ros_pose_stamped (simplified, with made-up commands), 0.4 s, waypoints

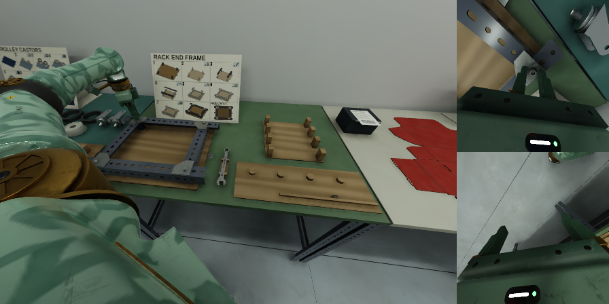R 342 -457 208, 0 -1 -100, 0 100 -1, 110. L 337 749 76, 0 0 -100, 39 92 0, 23. Base. Head 42 46. Camera 181 55 445, 51 47 -72, 67 -74 0
right_pose: {position: {x: 0.3416, y: -0.4570, z: 0.2075}, orientation: {x: -0.001, y: 1.000, z: -0.004, w: 0.000}}
right_gripper: {position: 0.1100}
left_pose: {position: {x: 0.3370, y: 0.7486, z: 0.0765}, orientation: {x: 0.200, y: 0.980, z: 0.001, w: 0.001}}
left_gripper: {position: 0.0232}
base: {forward: 0.0000, left: 0.0000, turn_left: 0.000}
head: {pan: 0.739, tilt: 0.800}

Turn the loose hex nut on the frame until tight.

right_pose: {position: {x: 0.3410, y: -0.4573, z: 0.2072}, orientation: {x: -0.001, y: 1.000, z: -0.001, w: 0.000}}
left_pose: {position: {x: 0.3366, y: 0.7487, z: 0.0774}, orientation: {x: -0.259, y: 0.966, z: 0.001, w: 0.002}}
base: {forward: 0.0000, left: 0.0002, turn_left: 0.000}
head: {pan: 0.737, tilt: 0.799}
